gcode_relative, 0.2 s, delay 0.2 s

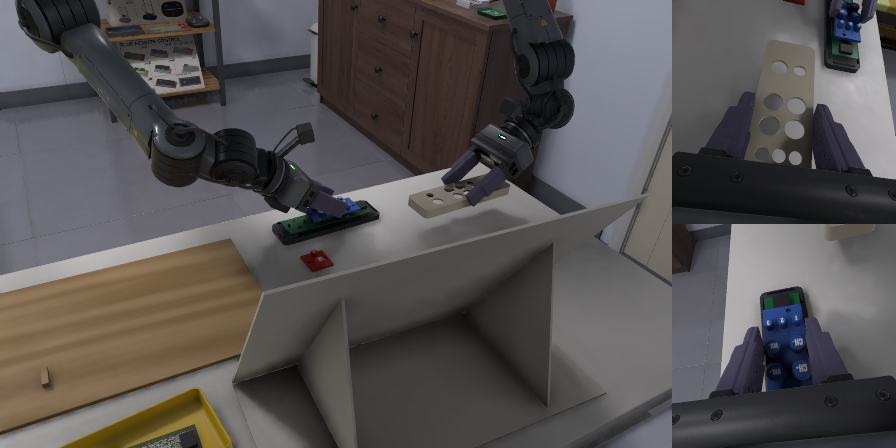R 261 24 804, 33 75 -58, 91 -41 0, 41. L 426 181 824, -33 -75 -57, -92 40 0, 55. Base. Camera 763 -655 1316, -49 68 -55, 80 60 3

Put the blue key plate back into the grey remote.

T1 G91 G1 X0.6 Y0.7 Z-1.2 A0.0 B0.0 C0.0 S37.2
T2 G91 G1 X0.0 Y0.0 Z0.0 A0.0 B0.0 C0.0 S45.4
